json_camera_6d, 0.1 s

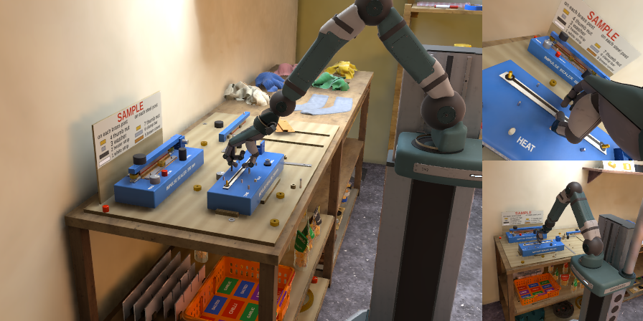R -3 25 1604, -5 96 27, -95 -13 29, 4, tips 18 33 106, 18 61 107, 6 45 70. Base. Camera 701, 1 -93 -37
{"arm": {"position": [-0.003, 0.025, 1.604], "rotation": [-0.309, 0.240, -0.920, -0.950, -0.127, 0.286], "gripper": 0.004, "thumb": [0.018, 0.033, 0.106], "index": [0.018, 0.061, 0.107], "middle": [0.006, 0.045, 0.070]}, "base": [0.000, 0.000, 0.000]}

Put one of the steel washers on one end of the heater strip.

{"arm": {"position": [-0.002, 0.012, 1.598], "rotation": [-0.308, 0.239, -0.921, -0.950, -0.127, 0.285], "gripper": 0.005, "thumb": [0.018, 0.033, 0.106], "index": [0.018, 0.061, 0.107], "middle": [0.006, 0.044, 0.072]}, "base": [0.000, 0.000, 0.000]}
